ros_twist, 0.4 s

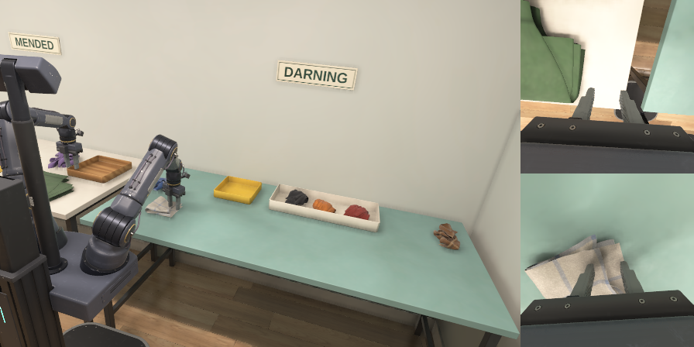R 568 -135 14, 1 2 -100, -25 -97 -2, 41. L 463 363 182, 0 0 -100, 0 -100 0, 40. Base. Camera -740 -907 861, 89 23 -40, 28 -96 8

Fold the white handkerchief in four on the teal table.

right_twist: {linear: {x: -0.002, y: -0.008, z: 0.000}, angular: {x: 0.01, y: -0.01, z: 0.00}}
right_gripper: {position: 0.035}
left_twist: {linear: {x: 0.000, y: 0.000, z: 0.000}, angular: {x: 0.00, y: 0.00, z: 0.00}}
left_gripper: {position: 0.040}
cmd_vel: {linear: {x: 0.000, y: 0.000}, angular: {z: 0.000}}
